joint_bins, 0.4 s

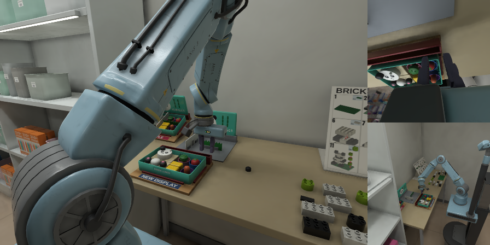R joints 20 41 32 110 -46 45 22, 541 30 71, 0 0 -100, 0 -100 0, 27. Torso joints 522. Base. Camera -58 -221 367, 84 46 -30, 47 -88 -3

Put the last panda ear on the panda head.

157 140 123 111 127 132 87 96 128 128 128 128
